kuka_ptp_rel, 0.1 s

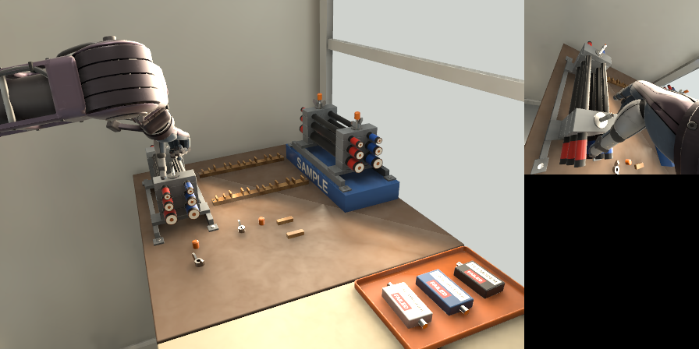R joints 101 38 -117 115 62 -38 48, 481 -30 155, 0 1 -100, 71 70 1, 60, tips 12 -10 103, 13 88 104, 5 37 63, -8 34 55, -18 33 50. Torso joints 699. Base. Camera 197 -841 529, 49 75 -44, 82 -57 -7

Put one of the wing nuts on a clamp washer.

PTP_REL {A1 2.95, A2 1.01, A3 -0.82, A4 1.30, A5 1.96, A6 -0.48, A7 0.56}
GRIP(45.4)
SET_thumb({thumb_x 0.0, thumb_y 5.6, thumb_z 0.4})
SET_index({index_x -0.5, index_y -6.5, index_z 0.5})
SET_torso({t1 -1.1})
